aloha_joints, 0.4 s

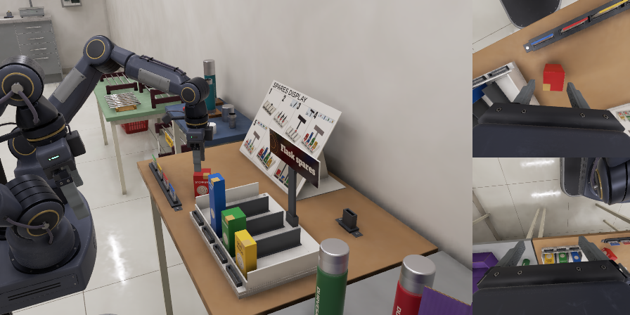R joints -21 -46 -15 111 -33 102 -3, 165 -381 293, 20 0 -98, 0 100 0, 110. L joints -17 49 20 74 -33 74 19, 512 -11 121, 0 1 -100, 46 89 0, 65. Torso joints 466. Base. Camera 181 -1093 667, 35 83 -43, 92 -40 -3
[-0.303, 0.858, 0.354, 1.283, -0.584, 1.299, 0.327, 0.59, -0.370, -0.806, -0.268, 1.944, -0.577, 1.778, -0.052, 1.00, 0.466, 0.000, 0.000, 0.000]

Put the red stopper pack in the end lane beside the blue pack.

[-0.281, 0.875, 0.360, 1.288, -0.602, 1.270, 0.359, 0.59, -0.370, -0.805, -0.268, 1.943, -0.576, 1.779, -0.052, 1.00, 0.465, 0.000, 0.000, 0.000]
